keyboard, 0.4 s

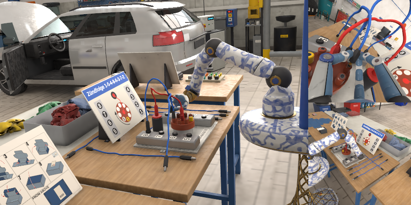R 37 536 1588, -54 4 -84, -84 0 54, 8, tips 0 -26 144, 4 1 146, -5 1 147. Base. Camera 1496, -3 30 95, 100 9 0

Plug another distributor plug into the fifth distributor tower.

> f8 k1 j1 z20
